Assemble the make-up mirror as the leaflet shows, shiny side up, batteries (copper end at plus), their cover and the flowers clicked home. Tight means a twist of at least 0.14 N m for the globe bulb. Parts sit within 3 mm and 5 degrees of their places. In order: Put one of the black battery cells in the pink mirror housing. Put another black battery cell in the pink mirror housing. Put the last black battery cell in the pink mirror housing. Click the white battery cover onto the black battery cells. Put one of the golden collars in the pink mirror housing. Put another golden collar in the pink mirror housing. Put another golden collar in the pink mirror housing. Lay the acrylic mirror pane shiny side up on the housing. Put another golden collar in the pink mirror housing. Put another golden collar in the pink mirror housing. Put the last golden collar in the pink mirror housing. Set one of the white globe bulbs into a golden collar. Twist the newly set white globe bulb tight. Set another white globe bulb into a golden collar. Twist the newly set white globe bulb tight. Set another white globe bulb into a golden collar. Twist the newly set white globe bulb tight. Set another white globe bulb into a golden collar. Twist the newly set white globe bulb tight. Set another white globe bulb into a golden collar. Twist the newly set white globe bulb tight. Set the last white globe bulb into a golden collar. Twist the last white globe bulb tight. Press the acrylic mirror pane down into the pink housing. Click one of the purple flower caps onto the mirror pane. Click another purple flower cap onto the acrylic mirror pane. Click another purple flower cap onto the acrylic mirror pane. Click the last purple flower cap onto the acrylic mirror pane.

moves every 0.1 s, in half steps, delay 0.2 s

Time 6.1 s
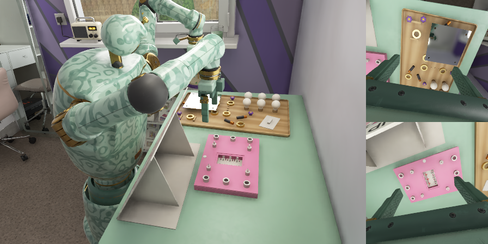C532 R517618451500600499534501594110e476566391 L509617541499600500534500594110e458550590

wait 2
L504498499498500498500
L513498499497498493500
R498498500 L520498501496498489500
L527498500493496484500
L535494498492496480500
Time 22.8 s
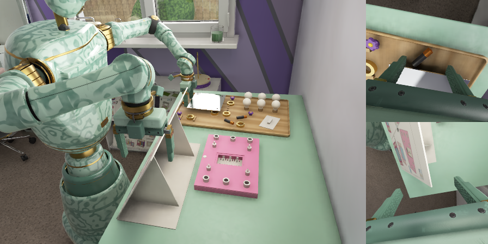C532 R472606381500600500598500479110e401561365 L497669565499600500532500595084e457578613

L489470502500454500500
L491484501499418502460
L494494498499400502460
L494496498499394502460
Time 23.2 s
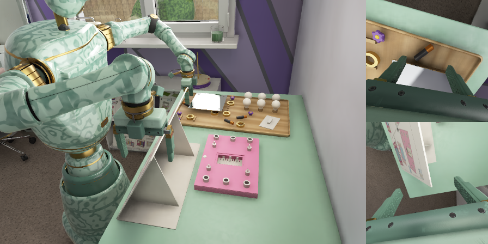C532 R472606381500600500598500479110e401561365 L498665564500600500525500597084e456577615

L492494497497394501486e494502504
L492494497497394501500
L494496498499394502500
L494498498499394502500
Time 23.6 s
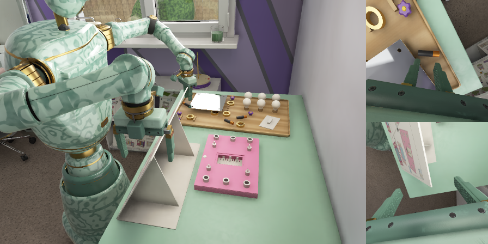C532 R472606381500600500598500479110e401561365 L496663564500600500446500584030e455578616

L492496499499394502500
L492496499499394502500
L494496498500394500500
L492496497500398500500
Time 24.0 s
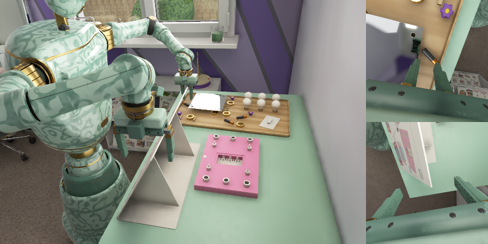C532 R472606381500600500598500479110e401561365 L495663563499600500403499522030e454579616

L492494497500414500500
L492494497499432502500e497498503
L494498498497462501500e500496500
L498498499500486500500
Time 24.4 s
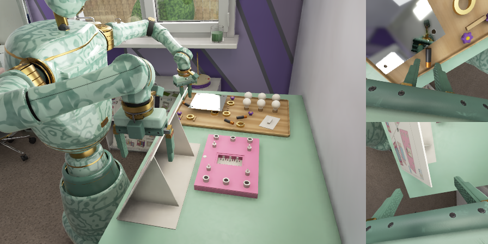C532 R472606381500600500598500479110e401561365 L494662563500600500412500453030e452581617

hold
hold
L498514499500502500491
L499530497
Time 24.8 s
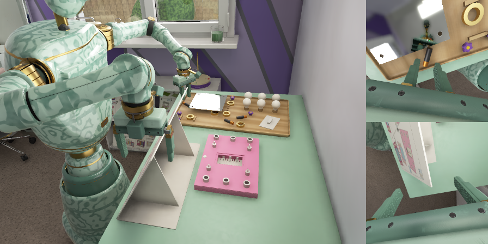C532 R472606381500600500598500479110e401561365 L493661563500600500422500438030e452580617

L499538497
L500538500
L500532500
L500522500
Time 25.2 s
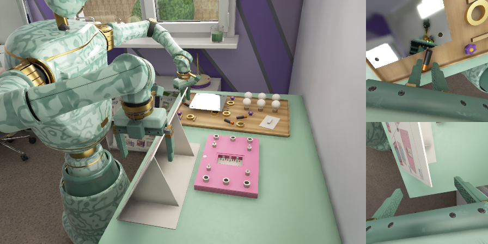C532 R472606381500600500598500479110e401561365 L493667562499600500421500438021e454582616

L500510500
hold
hold
L498498499498502499479
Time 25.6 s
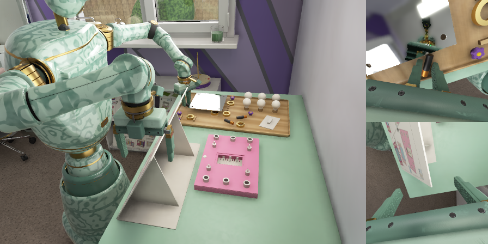C532 R472606381500600500598500479110e401561365 L493672562500600500421500439021e455584615

hold
L500500500500500500500
hold
hold
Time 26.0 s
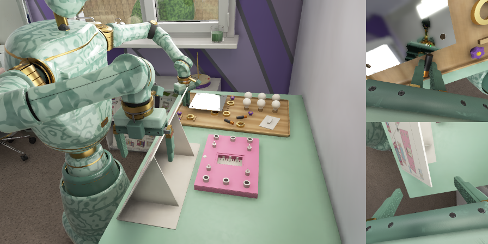C532 R472606381500600500598500479110e401561365 L493672562500600499421499439013e454584615

hold
L497480501
L497456501
L498430499
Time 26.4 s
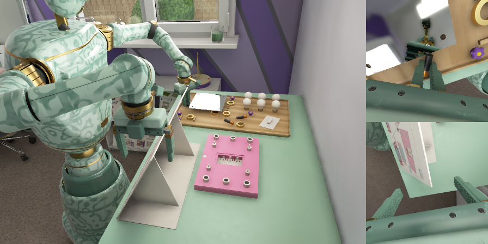C532 R472606381500600500598500479110e401561365 L493672562500600500421500439013e455584615

L498418499
L498428499
L498450499
L500474500
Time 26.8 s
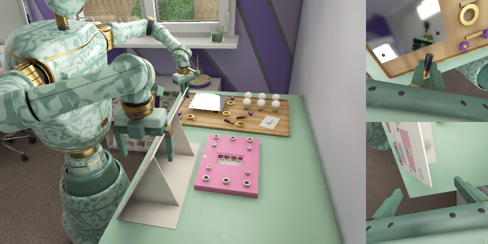C532 R472606381500600500598500479110e401561365 L493657562500600500421500439013e452580618

hold
hold
hold
hold
hold
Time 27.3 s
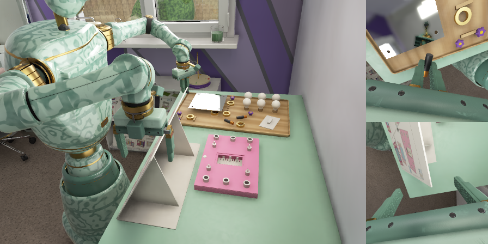C532 R472606381500600500598500479110e401561365 L493652562500600500421500439013e451578619

L497500501
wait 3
B501500499
B504501495
B508501489
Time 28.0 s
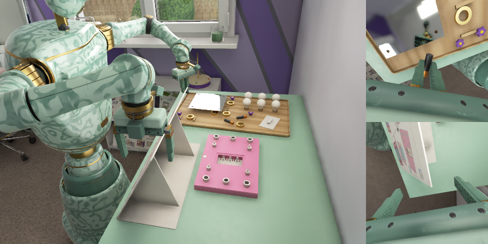C532 R472606381500600500598500479110e401561365 L493653562500600500421500439013e451578619

B512501482
B515502477
B519503473
B522503469
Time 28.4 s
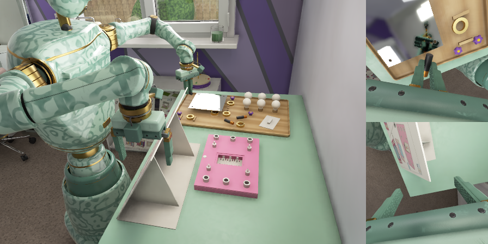C532 R471606377500600500597500476110e400561364 L499653557500600500419500442013e457578616

B524503466
B525503463
B526503462
B526503462
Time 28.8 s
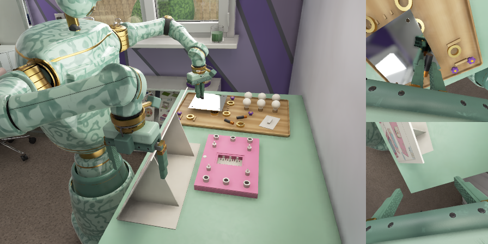C532 R468606367500600500594500467110e397561360 L513653544500600500414500450013e476578607

B526503464
B524503465
B522502468
B520502471
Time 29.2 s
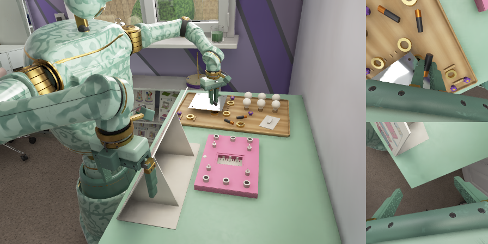C532 R464606356500600500590500457110e392561357 L528653526500600500409500459013e497578593

B517502476
B513502481
B509501487
B505501493
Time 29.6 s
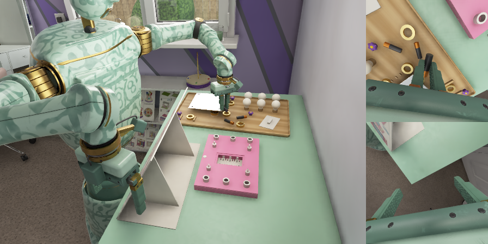C532 R460606347500600500586500449110e388561354 L537653512500600500406500467013e513578580

hold
hold
hold
hold
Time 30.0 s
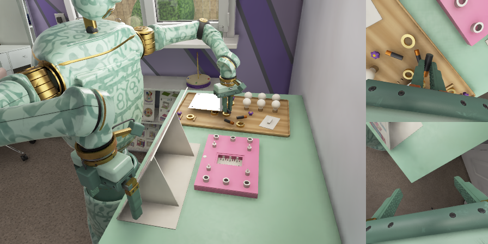C532 R459606345500600500585500448110e387561354 L539653509500600500405500469013e518578576

hold
L498498480500492500500
L495498456500478500500
L493500434500448500500
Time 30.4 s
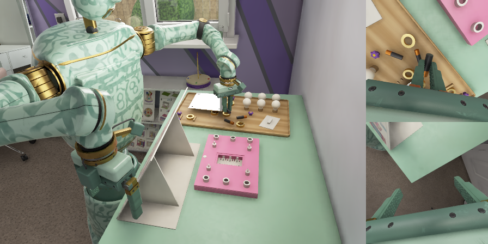C532 R459606346500600500585500448110e387561354 L539653509500600500405500468013e518578576

L493500422500420502500
L493498418500404502500
L493498422498400502500
L493498424498398500500
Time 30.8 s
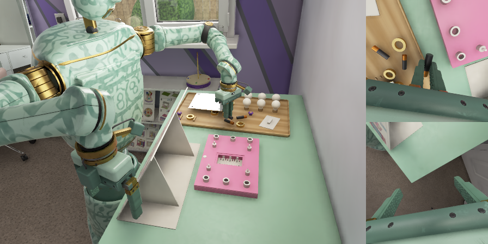C532 R459606346500600500585500448110e387561354 L538653495499600500427500431013e524580566

L493498424500398500500
L493498424500398502500
L493498424500398502500
L493500424500398502500
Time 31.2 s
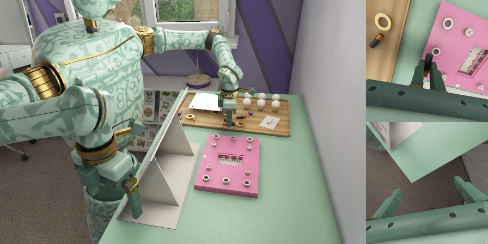C532 R459606346500600500585500448110e387561354 L536652478500600500493500400013e529585552

L493500424500398500500
L493504424500398500500
L493508424500400500500
L493520424500410502500
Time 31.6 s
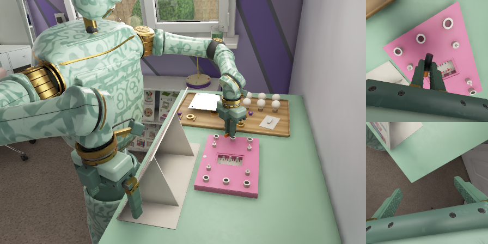C532 R459606346500600500585500448110e387561354 L535653462500600500563500422013e530591536

L493530428500426502500
L495538450498456500500
L498538474498482498500
L500524492
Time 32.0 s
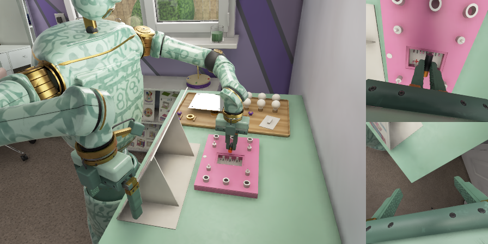C532 R459606346500600500585500448110e387561354 L534658446499600501596501471013e528597520

hold
hold
hold
L496514502500502500500
L494530504
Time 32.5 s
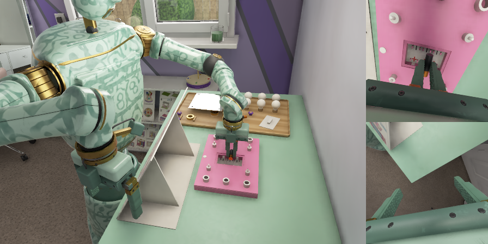C532 R459606346500600500585500448110e387561354 L534662444500600500597500475013e526601517

L494534504500502500500
L496526502
L498522500
L498520500
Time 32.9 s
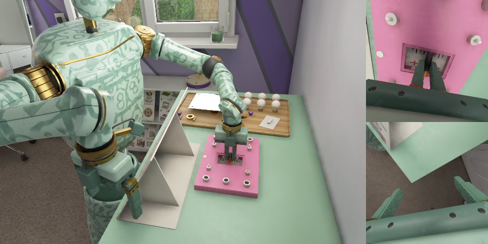C532 R459606346500600500585500448110e387561354 L533667445500600500596500473013e525604517

L500520500
L500522500
hold
L500514500
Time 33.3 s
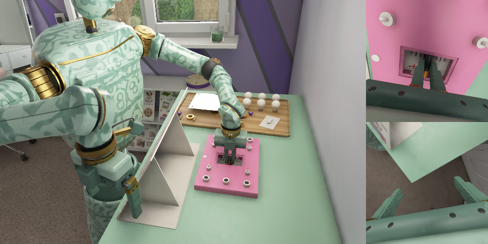C532 R459606346500600500585500448110e387561354 L532670445500600500596500473013e524605517

hold
hold
L500506500
L500500500
